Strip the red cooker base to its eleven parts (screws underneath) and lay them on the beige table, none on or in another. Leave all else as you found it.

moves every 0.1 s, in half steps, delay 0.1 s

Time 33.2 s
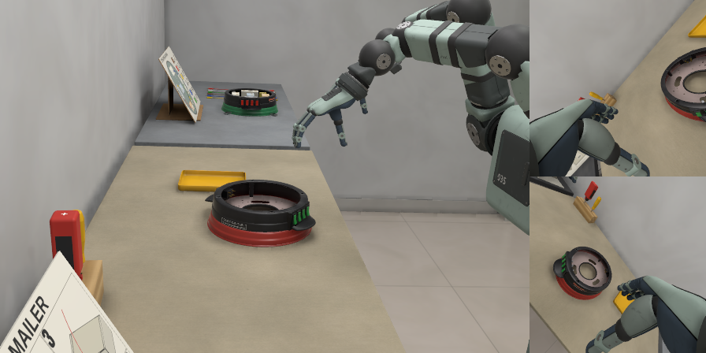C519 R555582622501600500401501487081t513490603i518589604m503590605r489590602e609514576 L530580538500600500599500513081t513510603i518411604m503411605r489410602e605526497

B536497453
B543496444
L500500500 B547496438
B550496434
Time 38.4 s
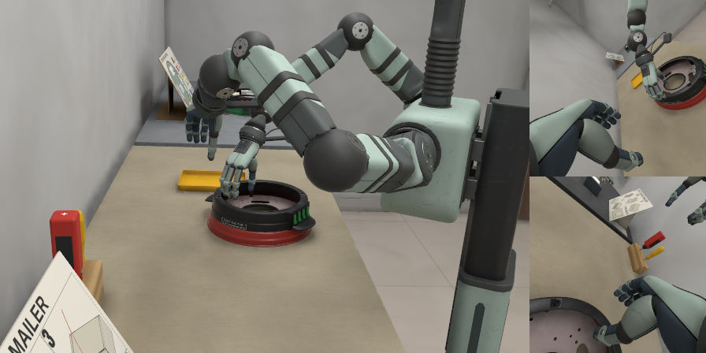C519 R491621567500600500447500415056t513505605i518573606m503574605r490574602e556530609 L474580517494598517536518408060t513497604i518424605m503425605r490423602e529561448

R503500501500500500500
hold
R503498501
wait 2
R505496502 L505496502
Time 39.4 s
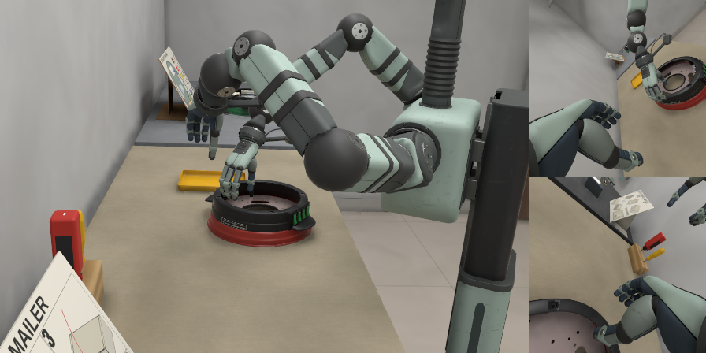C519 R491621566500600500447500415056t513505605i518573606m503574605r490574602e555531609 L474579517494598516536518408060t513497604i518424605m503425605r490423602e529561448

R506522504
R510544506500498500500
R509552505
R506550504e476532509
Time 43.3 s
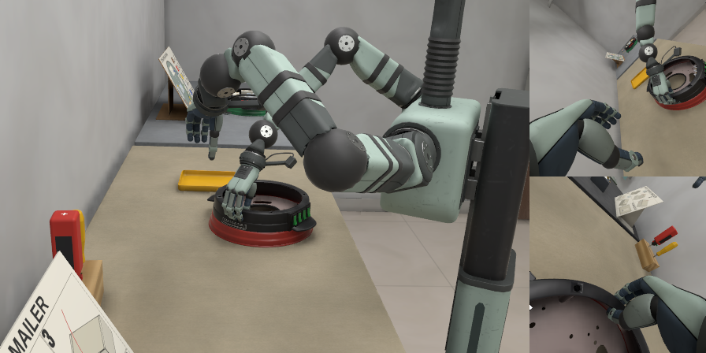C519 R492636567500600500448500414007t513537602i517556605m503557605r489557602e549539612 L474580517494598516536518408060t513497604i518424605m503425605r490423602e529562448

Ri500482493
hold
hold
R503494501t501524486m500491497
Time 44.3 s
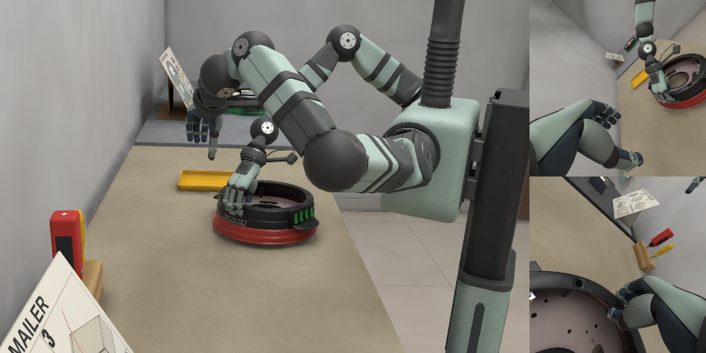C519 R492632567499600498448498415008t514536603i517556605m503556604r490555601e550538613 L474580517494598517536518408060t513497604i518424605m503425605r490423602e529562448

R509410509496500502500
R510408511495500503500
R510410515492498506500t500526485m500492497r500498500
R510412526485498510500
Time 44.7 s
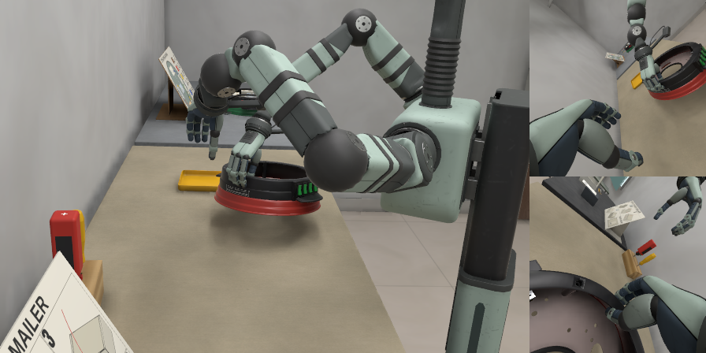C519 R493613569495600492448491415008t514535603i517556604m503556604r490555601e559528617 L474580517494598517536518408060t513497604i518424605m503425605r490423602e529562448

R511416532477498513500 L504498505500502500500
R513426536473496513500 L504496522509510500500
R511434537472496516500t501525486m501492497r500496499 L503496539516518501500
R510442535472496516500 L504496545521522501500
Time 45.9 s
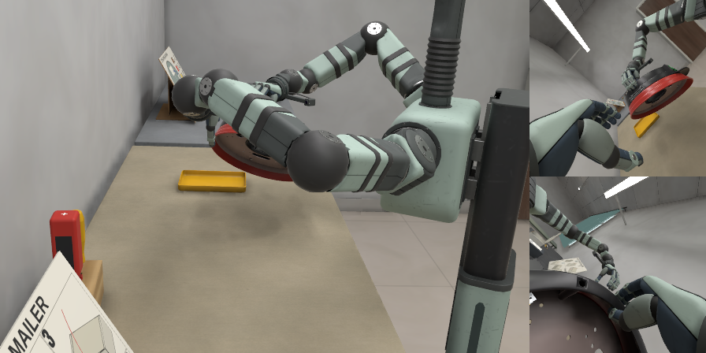C519 R497578589464563431470422445004t512538601i517554604m504555604r490554602e576540658 L475578544509584553497553416060t513497604i518424605m503425605r490424602e522564453

R510480526469498515500t502521489r500494498 L503496547523522502500
R510480526471498514500 L503496547522522500500
R510478526472498516500 L503496547521522501500
R510480526470498516500 L504496540519520502500
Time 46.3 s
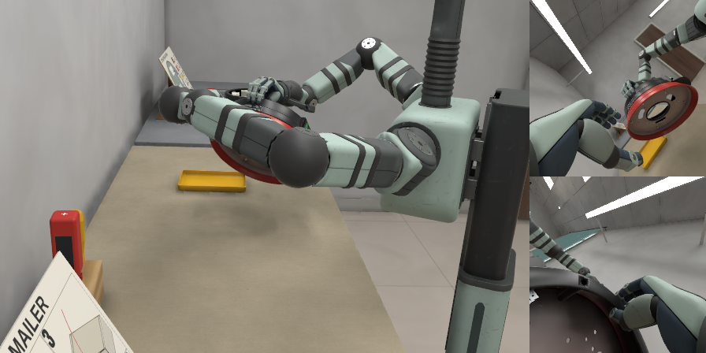C519 R498574594459543420480410462002t512539601i517553604m504554604r489553602e576549664 L475577553517576563484565426060t513497604i518424605m503425605r490424602e516564457

R509480524469496515500t502518491i500484494 L505498529513514500500
R509480524469496515500 L505498515509508500500
R511480523470498516500t502518491m500496499r500496499e486568513
R510480522468498517500e492574511 L504498498500500500500
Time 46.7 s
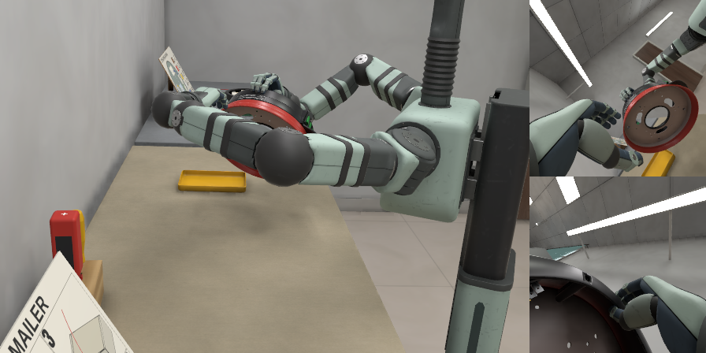C519 R499570599457517412492401485000t512540601i519550603m504552603r489551601e573561667 L476577559523570567477571433060t513497604i518424605m503425605r490424602e511566463

R508480523469498515500e491570504
R508484521475498512500t503519491i498488495e491558500
R508486516480498509500e491546500
R506490508489500505500t503519490r501495498e497528499
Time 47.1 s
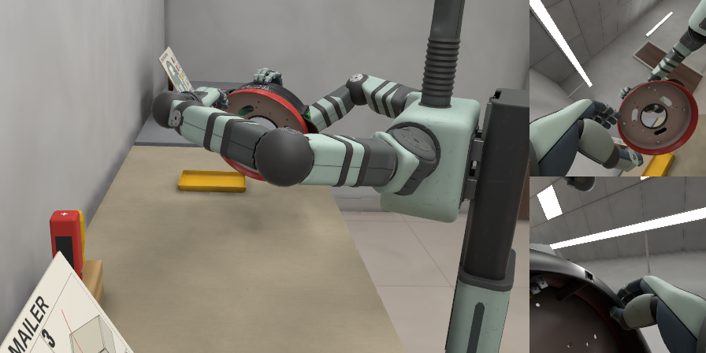C519 R500566604457493410503400506000t512540601i518550603m504551604r489551601e572576669 L476576559523571567477571433060t513497604i518424605m503425605r490424602e511566463

R503496501496500502500
R504496498t503518490i500486494
hold
hold
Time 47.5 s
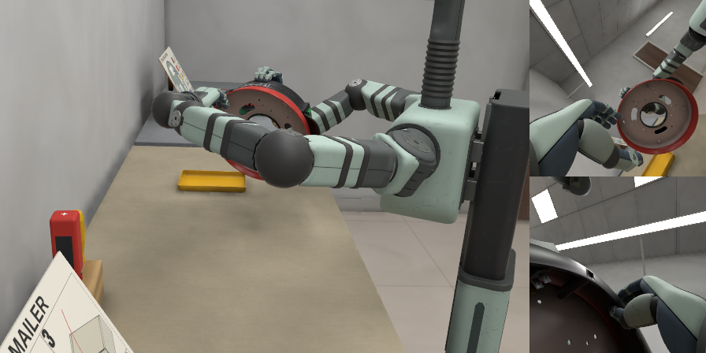C519 R501565605457489410505401510000t512540601i517550604m504551604r490550601e571580669 L476576559523571567477571433060t513497604i518424605m503425605r490424602e511567463

hold
R504498498
hold
R504498498
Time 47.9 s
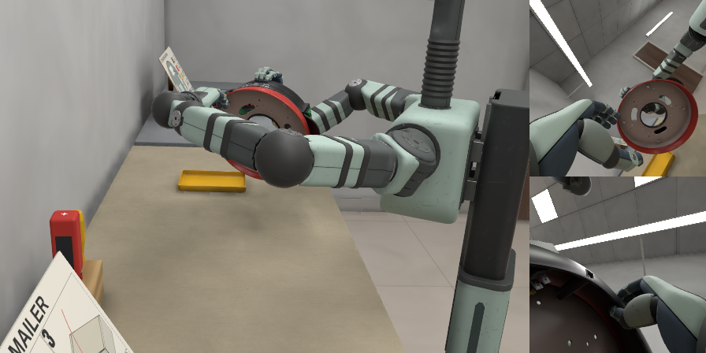C519 R501565605457489410504401510000t512540601i518550604m504551604r490550601e571580669 L476576559523571567477571433060t513497604i518424605m503425605r490424602e511567463

R504498498
hold
hold
L510494511513500494500t500496500i500504500m500503500r500504500
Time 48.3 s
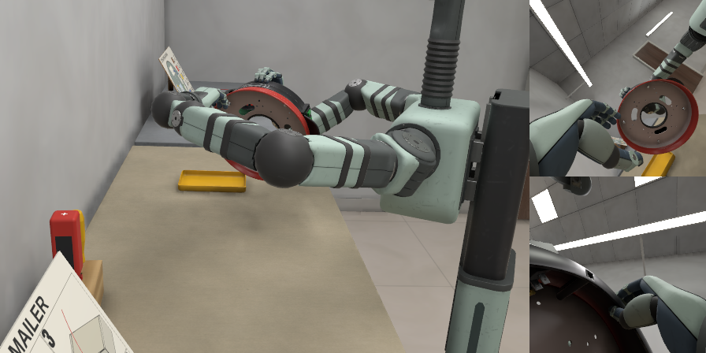C519 R501566605457489410504401510000t512540601i518550604m504551604r490550601e571580669 L476577559523571567477571433060t513497604i518424605m503425605r490424602e511567463

Rt503517491 L516488524524500486500t500495500i500505500m500505500r500505500
L517488527530500484500t500495500i500505500r500505500
L517486527532502483500t500496500i500502500m500501500r500504500
L519486526532502483500t501485499i500508500m500504500r500502500
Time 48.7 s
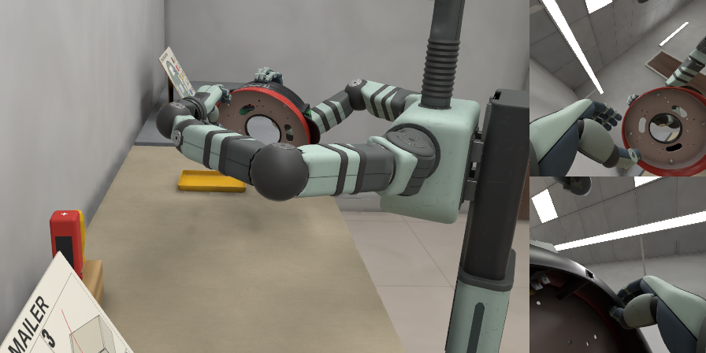C519 R501566605457490410504401510000t512540601i518550604m504551604r490550601e571580669 L478574564529555578485583447051t513492604i518429605m504429605r490428602e510572463

L519486526532500483500t500498500i500502500m500501500
L520486528533500485500t500502500
L520486528533502485500i500497500
L520488528532502483500
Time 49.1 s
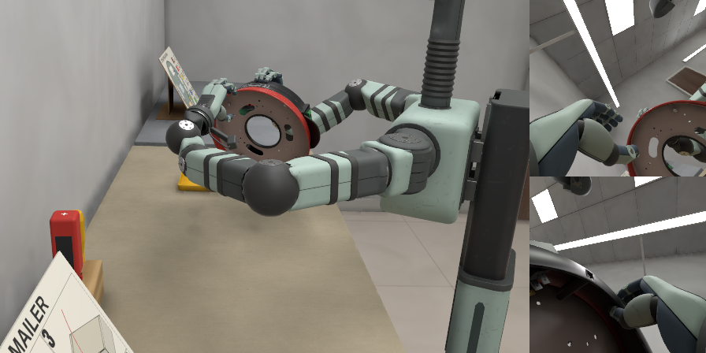C519 R501566605457490410504401510000t512540601i518550604m504551604r490550601e571580669 L482570570535531588496595468045t513489604i518432605m504430605r490430602e507580466

L521488530530500484500
L524486537530500484500
L526486545530502484500
L529488552523502489500
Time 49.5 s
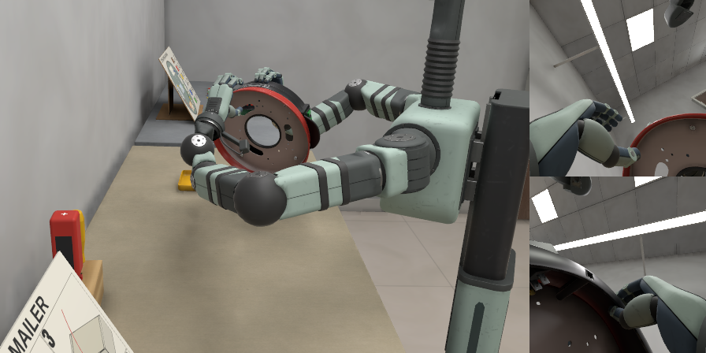C519 R501566605457490410504401510000t512540601i518550604m504551604r490550601e571580669 L486567578538505592509599491049t513491604i518430605m504430605r490430602e503588473

Rt503516492i499486493r501495498 L529492557514500493500e483526552
L528494553e487516546
L525496548502500499500e488508539
L521496539
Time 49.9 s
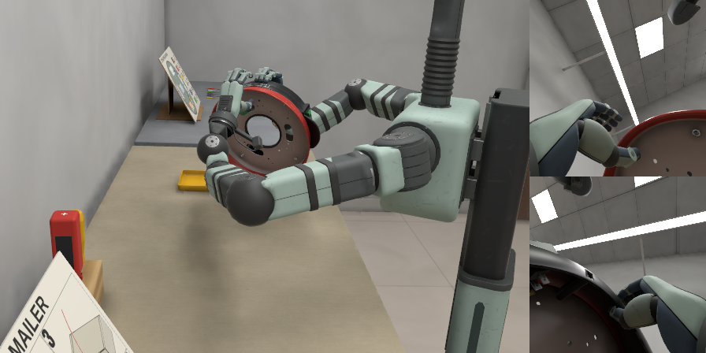C519 R501566605457489410504401510000t512540602i516550603m504551604r490550601e571579669 L492565590539495592513599500049t513491604i518430605m504430605r490430602e499593484

L515496526
L509498514
hold
L504498498
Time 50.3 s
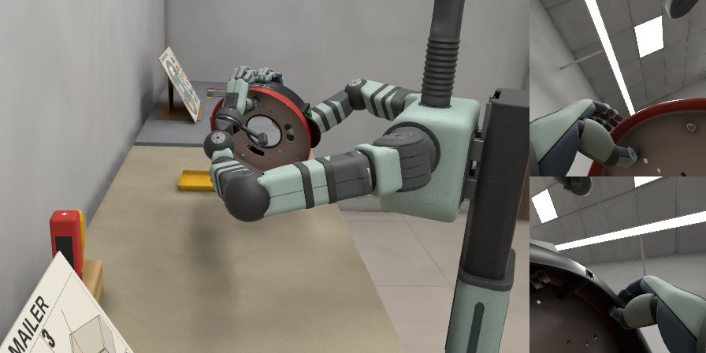C519 R501566605457489410504401510000t512540602i516550603m504551604r490550601e571580669 L494565595539494592513599500049t513491604i518430605m504430605r490430602e498593489

hold
hold
hold
L503498496
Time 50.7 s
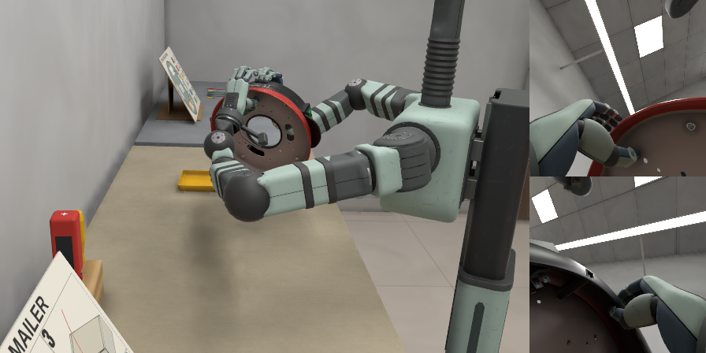C519 R501566605457489410504401510000t512540602i516550603m504551604r490550601e571579669 L494565595539495592513599500049t513491604i518430605m504430605r490430602e497593489

hold
hold
hold
L504498498t500498500i500502500m500502500r500502500
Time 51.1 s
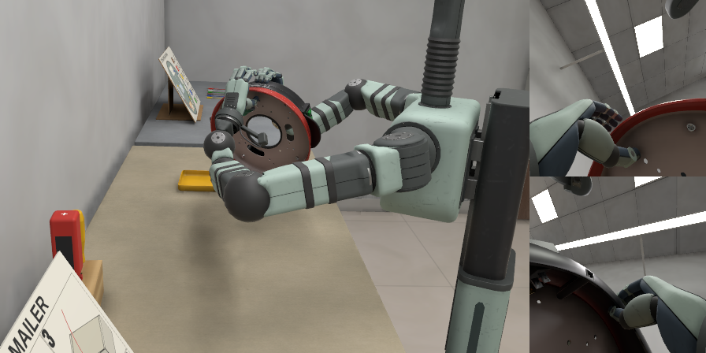C519 R501566605457489410504401510000t512540602i516550603m504551604r490550601e571580669 L494565595539495592513599500049t513491604i518430605m504430605r490430602e498593489

Lt500494500i500505500m500505500r500505500
hold
Li500505500m500505500r500505500
Rt504517491i501485493r500495497 Lt500496500i500505500m500505500r500505500
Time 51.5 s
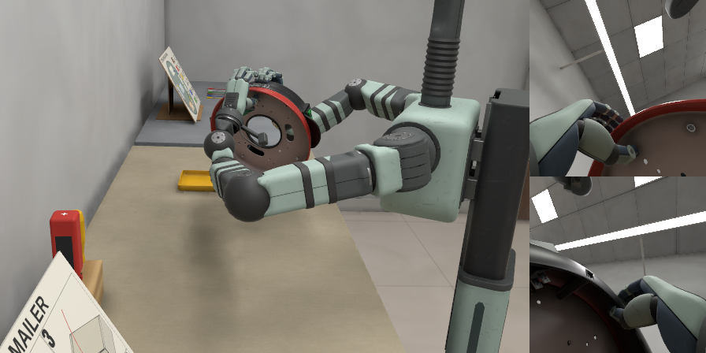C519 R501566605457489410504401510000t512540602i516550603m504551604r490550601e571580669 L494565595539495592513599500040t513486605i518435605m504434605r490434602e498593489

Lt500496500i500505500m500505500r500505500
Li500505500m500505500r500505500
Ri499487494 Lt500496500i500505500m500505500r500505500
Lt500496500i500505500m500505500r500505500
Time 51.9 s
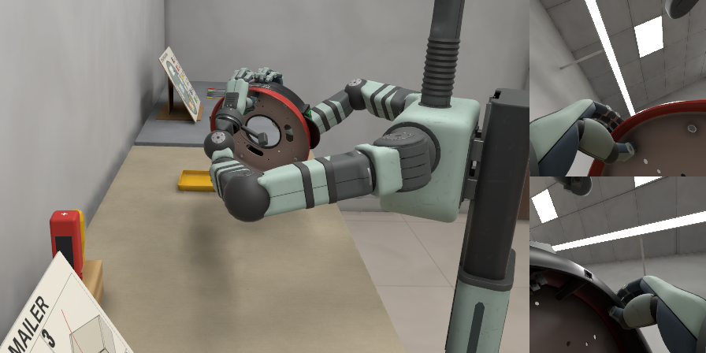C519 R501566605457489410504401510000t513539602i519550603m504551603r490550600e571580669 L494564595539495592513599500030t513483605i518440605m504440605r490440602e498593489

Lt500496500i500505500m500505500r500505500
Lt499496500i500505500m500505500r500505500
Lt499495500i500506500m500505500r500505500
Lt500495500i500506500m500505500r500505500
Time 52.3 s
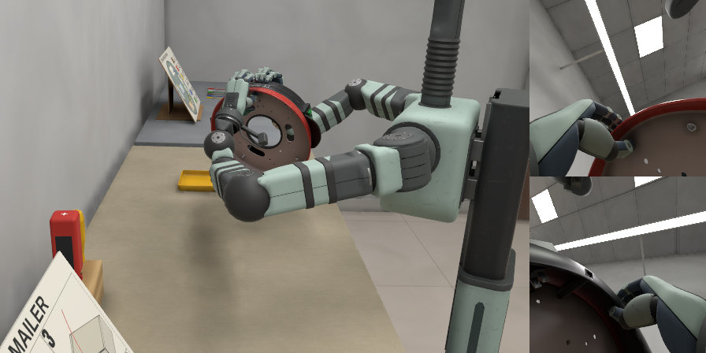C519 R501566605457489410504401510000t513540602i518550603m504551603r490549600e571580669 L494565595539495592513599500020t513478605i518446606m504446605r490446602e498593489

Lt500495500i500506500m500505500r500505500
Lt500495500i500506500m500505500r500505500
Lt500495500i500506500m500505500r500505500
Lt500495500i500506500m500505500r500505500
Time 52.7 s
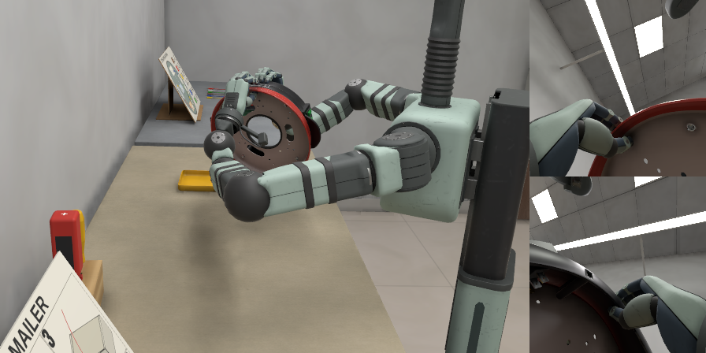C519 R501566605457489410504401510000t513540602i518550603m504551603r490550600e571580669 L494565595539495592513599500008t513473605i518453606m504452606r490452602e498593489

Lt500499500m500506500r500505500
Lt500494498i500504498m500501499r500507500
Lt502484494i499508496m500502498
Rt503517492i499486494r500496498 Lt503472487i499513493m500505496
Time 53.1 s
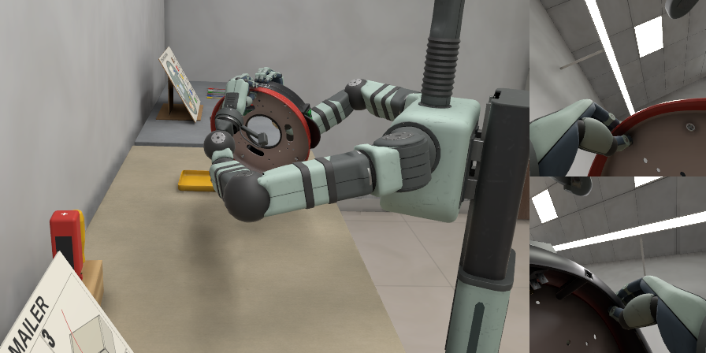C519 R501565605457489410505401510000t513540602i518550603m504551603r490550600e571579669 L494565595539495592513599500000t512471605i517460605m504456605r490459603e498593489

Lt505467481i498516490m500507495
Lt505468482r501506497
R504500498t502513494i500489495m500498499r501497499 Lt505468482i499519490m501508496
Rt501504498i500496498m500499499r500499500 Lt505469483r502507496
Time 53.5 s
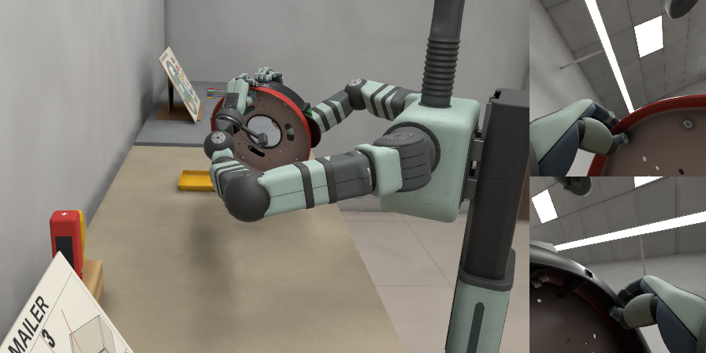C519 R501565605457489410505401510000t513540602i517550604m504551603r489550600e571579669 L494565595539495592513599500000t513468604i518459605m503457603r489460603e498593489

Rt500499500i501500500m500501500r500501500e504512503 Lr502506497
hold
Rt500500499i500501500m500501500r500501500
Rt500501499m500502500r500502500
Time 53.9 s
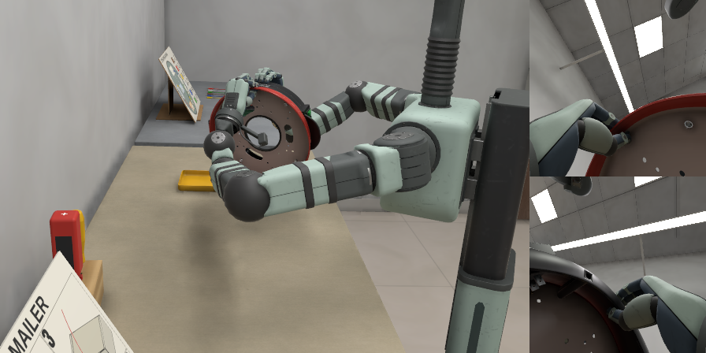C519 R501566605457489410504401510003t513536602i518551604m504552603r489550600e572581669 L494565595539495592513599500000t513469604i517459605m504458604r490460602e498593489

Rt500499499i499503500m500503500r500504500 Lr500504497
Rt500490501i500508501m500508501r500508501
Rt500480502i500513502m500511502r500511501
Rt501474501i501515501m500513501r500513501
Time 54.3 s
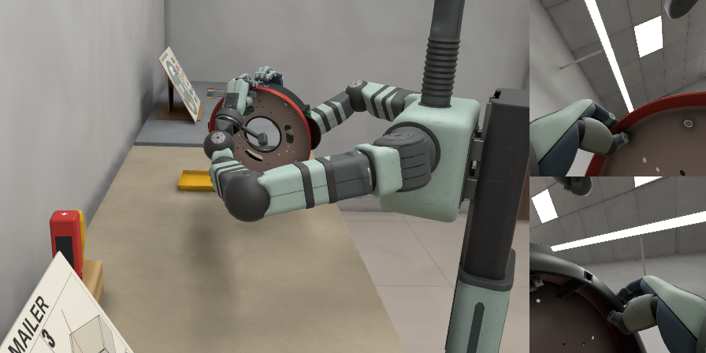C519 R501566605457489410504401510013t512531603i517556604m504557604r489556601e572581669 L494565595539495592513599500000t513469604i517459605m504458604r489461602e498593489

Rt500477501i500515501m500513501r500514501
Ri500514500m500513500r500513501
Rt500490500i500513500m500513500r500513500
Rt500491500i500512500m500512500r500512500
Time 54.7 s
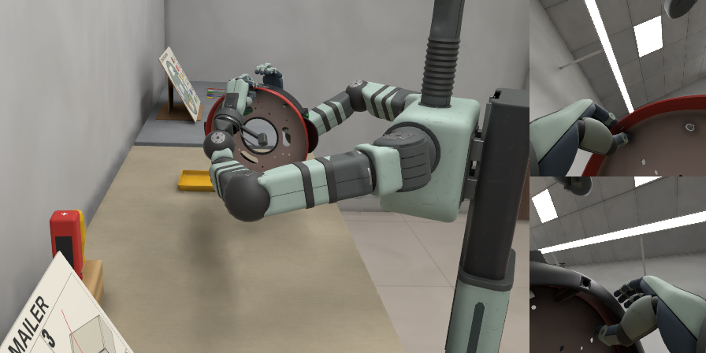C519 R501566605457490410504401509055t512506604i517574605m504573605r489572602e572581669 L494565595539495592513599500000t512469604i517460605m504458604r489460602e498593489

hold
Ri500503500m500503500r500503500
Ri500499500
Ri500497500m500499500
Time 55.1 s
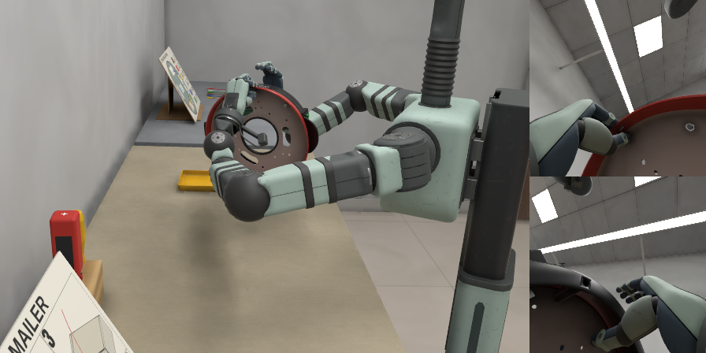C519 R501566605457490410504401509072t513499604i517584605m503582605r489581602e572581669 L494565595539495592513599500000t512469604i517460605m504458604r489460602e498593489

Rm500499500 L504496498
Ri500498500e503514501
hold
Re501510502
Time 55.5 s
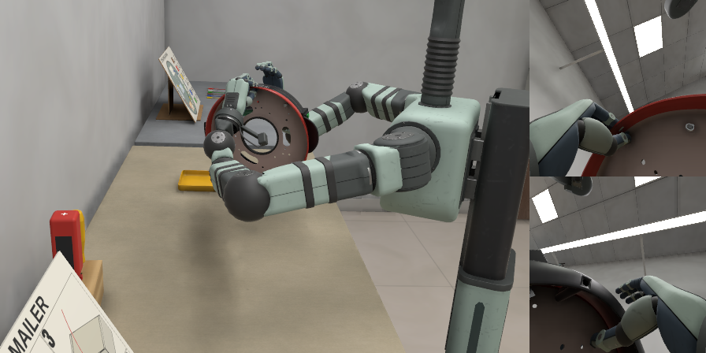C519 R501566605457490410504401509070t512498604i517581606m503581605r489581602e573582669 L494565595539495592513599500000t512469604i517460605m504458604r489460602e498593489

R504496498
Re500508500
hold
hold
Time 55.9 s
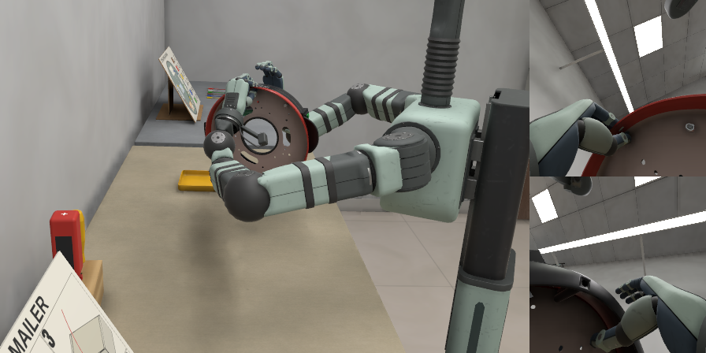C519 R501566605457490410504401509070t512498604i517581606m503581605r489581602e573583670 L494565595539495592513599500000t512469604i517460605m504458604r489460602e498593489

R505498502
R516498524e519510511
R528498549e539516521 L504496498
R539498572503502496500e560510529 L504494500
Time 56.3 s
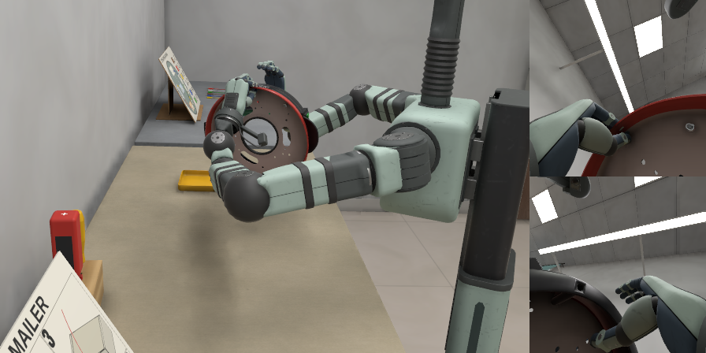C519 R502565608457490410504401509070t512498604i517581606m503581605r489581602e575584671 L494565595539495592513599500000t512469604i517460605m504458604r489460602e498593489

R544498583505506491500 L504496500500498500500
R543500572510512484500 L500500496490490502500
R536504552513516476500 L495504489479480503500
R527504534516516473500 L492506484476476505500
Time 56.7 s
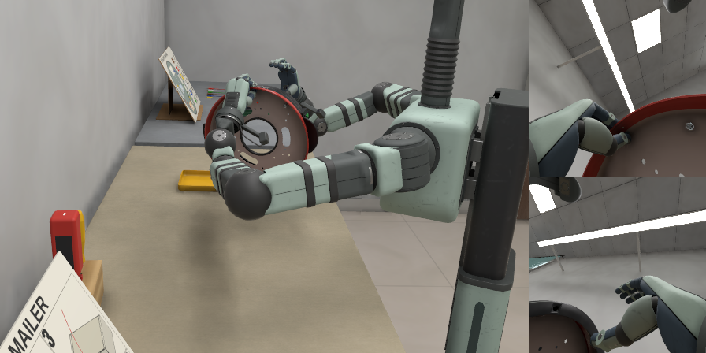C519 R511566625451499413495400504070t512498604i517581606m503581605r489581602e592582678 L493565595534501594512599495000t512469604i517460605m504458604r489460602e498592487

R523506525517516470500 L490508485477476507500
R519508522517518470500 L491506486477476507500
R519508522518518472500 L492506488474476506500
R518506520516518473500 L492506488474476506500m500508495
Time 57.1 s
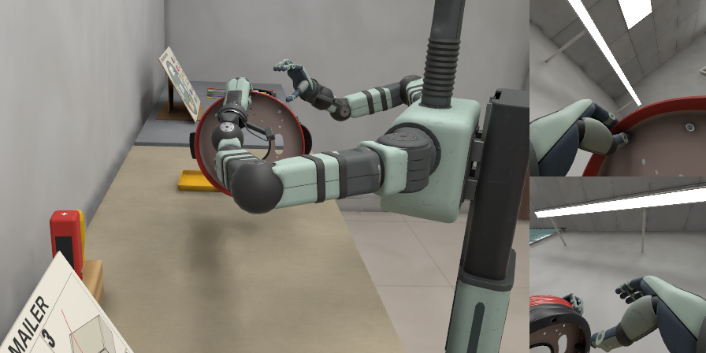C519 R515569631442521421473404495070t512498604i517581606m503581605r489581602e612577680 L491568592515520597510597478000t512469604i517460605m504458604r489460602e501584476

R520506519516518473500 L492506488474476506500
R520508519517518470500 L492506488474476506500
R518508520517518470500 L490506489474474506500
R518508518518518472500 L491506491473474504500
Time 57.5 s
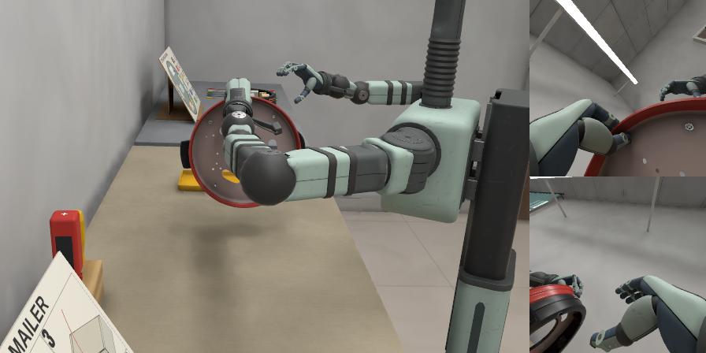C519 R519571636439543433451413489070t512498604i517581606m503581605r489581602e628577678 L488571590496540592511591461000t512469604i517460605m502459603r489461601e505577469

R518508518518518472500 L492506493474476501500m502506497r501502499
R518508518517518470500 L490506494473476499500
R516508519517520470500 L492508497474476497500
R518508518517518470500 L493508499475474494500
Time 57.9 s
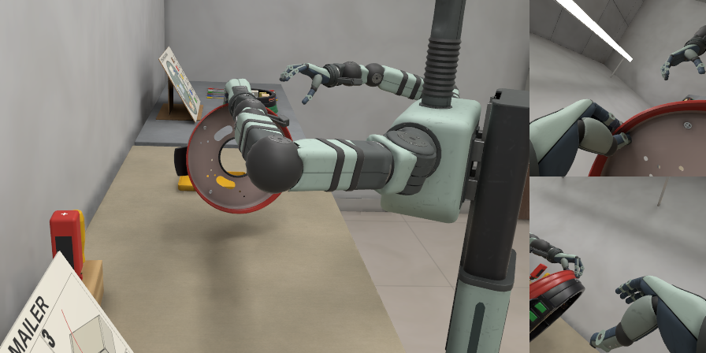C519 R523574641443563447432428487070t512498604i517581606m503581605r489581602e634579676 L485574589480557579520582446000t512470604i517460605m503459603r490461601e507571467

R518508518517518470500 L494510501474474492500e491466524
R516508519517518470500 L495508504477474489500e489460532
R516510519517518470500 L494510505478474486500
R516510519517518470500 L492510506478476486500
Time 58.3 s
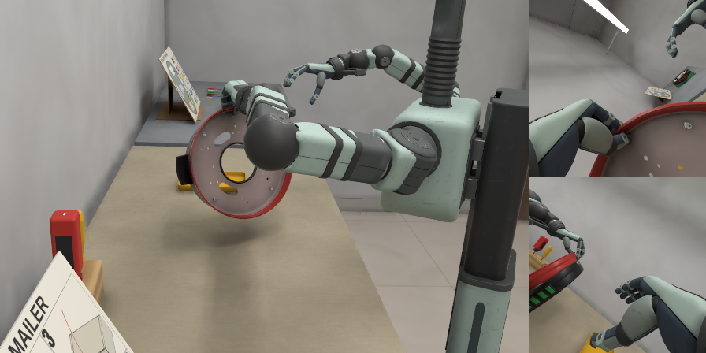C519 R527577647455582465414449491070t512498604i517581606m503581605r489581602e633575676 L482578589470574561539567437000t512470604i517460605m503459603r490461601e505560474

R516508519518518472500 L493508508478476486500
R516508519518518472500 L494508507477474484500t505467482m501507496r500501500
R516510519515518471500 L494510507477474484500
R516510519515518471500 L492512506477474484500
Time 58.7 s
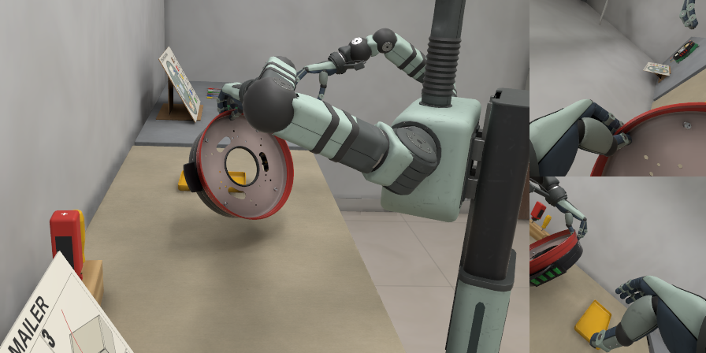C519 R530580652469593479406467497070t512498604i517581606m503581605r489581602e630569676 L480581591469584544555554436000t512470604i517460605m504458604r490461601e505550483

R515508517518518472500 L491514504478474482500
R514510515518518472500 L493518503480474481500
R514510515518518472500 L493522503480476481500
R512508516515516475500e473450486 L492526502481476478500
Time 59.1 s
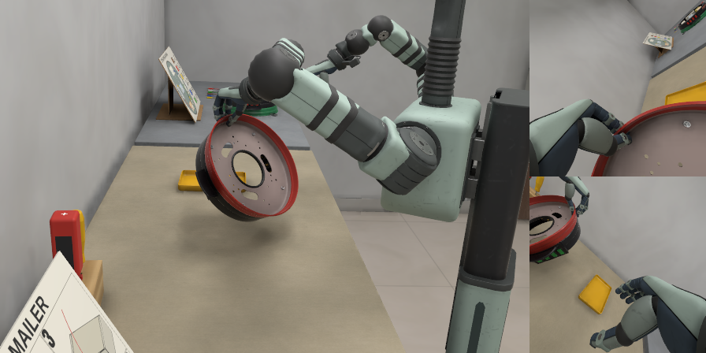C519 R534582657488599493401489508070t512498604i517581606m503581605r489581602e623559676 L478586592474593525573536441000t513470604i517460605m505458604r489461602e506540498

R510506513510512480500e483454484 L491530500482476475500
R507502506506506488500 L491534500484476475500e511484555
R504498498503502496500 L490536498485476474500e514482553
L488536499485478474500e514488553
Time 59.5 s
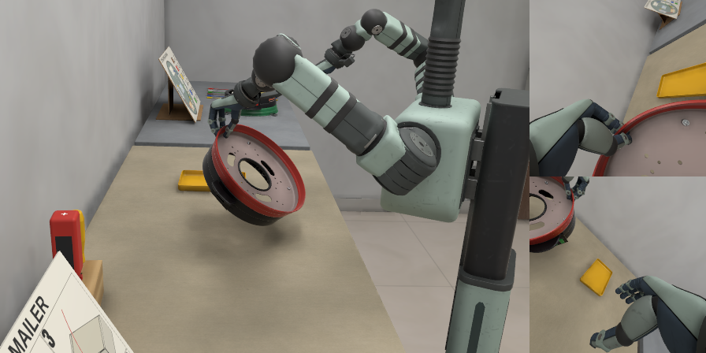C519 R536584659500600500401500515070t512498604i517581606m503581605r489581602e619551673 L476594592488599509587515453000t513470604i517460605m505458604r490461601e508537511

L488536499486480476500m500509495e511496550
L492520497492486484500e505500533
L498504496
Lm498511494
